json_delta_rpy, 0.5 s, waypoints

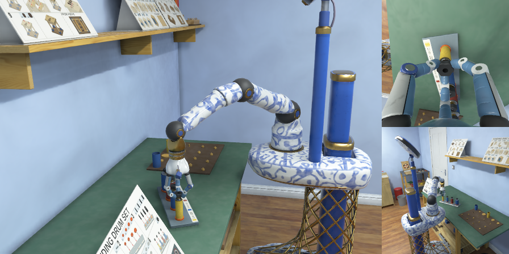R 447 471 122, 0 0 -100, 99 -17 0, 23, tips 0 -19 146, 17 10 146, -18 10 146. Base. Camera 43 1728 772, 26 -93 -28, -97 -26 -3

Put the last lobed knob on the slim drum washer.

{"arm": {"position": {"x": 1.4, "y": 0.3, "z": -1.5}, "rotation": {"roll": 0.0, "pitch": -0.2, "yaw": -65.0}, "grip": 0.06, "thumb": {"thumb_x": 0.0, "thumb_y": 14.1, "thumb_z": -6.0}, "index": {"index_x": -18.1, "index_y": -9.8, "index_z": -10.0}, "middle": {"middle_x": 17.9, "middle_y": -9.9, "middle_z": -9.0}}}
